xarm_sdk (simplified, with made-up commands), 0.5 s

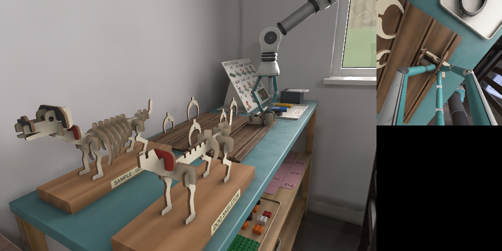R 195 -595 77, 0 0 -100, -88 48 0, 10, tips 0 -19 200, 6 4 199, -7 4 200. Base. Camera 471 460 342, 6 -95 -29, -100 -4 -5
arm.set_servo_cartesian([195.4, -595.5, 76.5, -179.9, -0.2, -118.9])
arm.set_gripper_position(48)
arm.move_thumb(0.0, -18.7, 199.6)
arm.move_index(6.4, 4.1, 199.4)
arm.move_middle(-6.7, 4.1, 199.9)
base.move(0.0, 0.0, 0.0)

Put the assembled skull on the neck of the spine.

arm.set_servo_cartesian([195.6, -595.1, 73.6, -180.0, -0.2, -118.8])
arm.set_gripper_position(17)
arm.move_thumb(0.0, 5.7, 197.0)
arm.move_index(7.8, 0.8, 199.6)
arm.move_middle(-11.9, -0.7, 200.3)
base.move(0.0, 0.1, 0.0)
